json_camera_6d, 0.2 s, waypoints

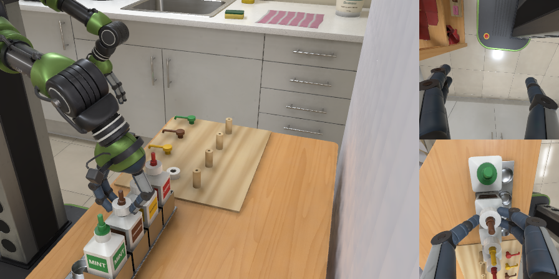R -164 121 745, -8 85 52, -95 -21 21, 28, tips 0 -23 144, 12 22 146, -12 22 146. L -373 -154 1392, -1 86 51, -95 -17 27, 126, tips 0 75 145, 12 -74 147, -12 -74 147. Base. Camera 1394, 1 -86 -50
{"right": {"position": [-0.164, 0.121, 0.745], "rotation": [-0.288, 0.482, -0.828, -0.954, -0.215, 0.207], "gripper": 0.028, "thumb": [0.000, -0.023, 0.144], "index": [0.012, 0.022, 0.146], "middle": [-0.012, 0.022, 0.146]}, "left": {"position": [-0.373, -0.154, 1.392], "rotation": [-0.315, 0.477, -0.821, -0.949, -0.170, 0.266], "gripper": 0.126, "thumb": [0.000, 0.075, 0.145], "index": [0.012, -0.074, 0.147], "middle": [-0.012, -0.074, 0.147]}, "base": [0.000, 0.000, 0.000]}

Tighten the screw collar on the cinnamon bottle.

{"right": {"position": [-0.164, 0.120, 0.745], "rotation": [-0.258, 0.487, -0.834, -0.963, -0.201, 0.181], "gripper": 0.013, "thumb": [0.000, -0.017, 0.142], "index": [0.012, 0.016, 0.144], "middle": [-0.012, 0.016, 0.144]}, "left": {"position": [-0.373, -0.154, 1.392], "rotation": [-0.315, 0.477, -0.820, -0.949, -0.170, 0.266], "gripper": 0.126, "thumb": [0.000, 0.075, 0.145], "index": [0.012, -0.074, 0.147], "middle": [-0.012, -0.074, 0.147]}, "base": [0.000, 0.000, 0.000]}
